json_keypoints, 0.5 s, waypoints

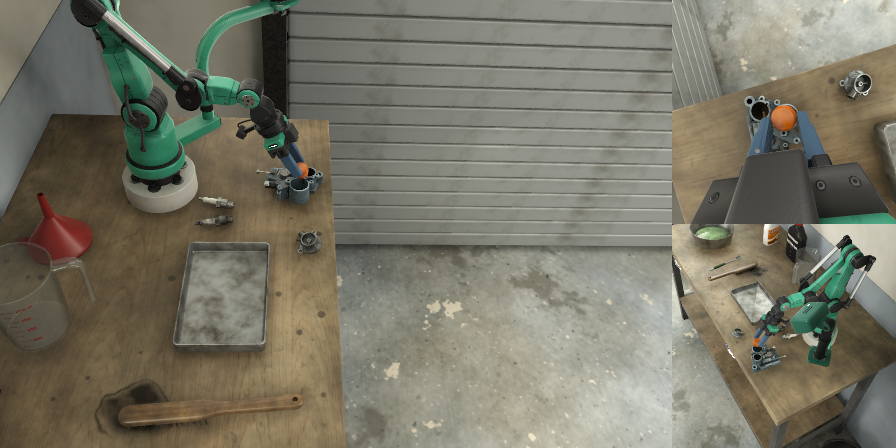R 217 176 97, 35 30 -89, 64 -77 -1, 28. Camera 821 -432 852, -43 53 -73, 73 68 6
{"arm": {"points": [174.8, 140.2, 203.8, 201.8, 194.8, 97.6, 232.5, 157.6, 97.2]}}

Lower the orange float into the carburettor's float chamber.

{"arm": {"points": [176.2, 141.2, 182.3, 204.9, 193.9, 76.1, 232.4, 160.4, 75.7]}}
